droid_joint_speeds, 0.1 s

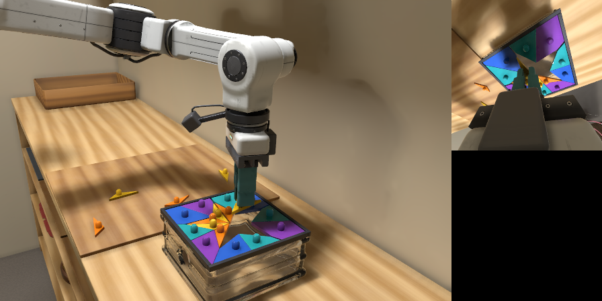R joints -14 79 92 86 -80 -87 -52, 765 -270 123, 0 0 -100, -34 -94 0, 11. Torso joints 441. Base. Camera 422 -757 440, 49 79 -37, 85 -52 2

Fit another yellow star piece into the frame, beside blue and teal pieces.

[0.00, -0.03, 0.02, -0.01, 0.03, 0.02, 0.01, 1.00, 0.000, 0.000, 0.000, 0.00]
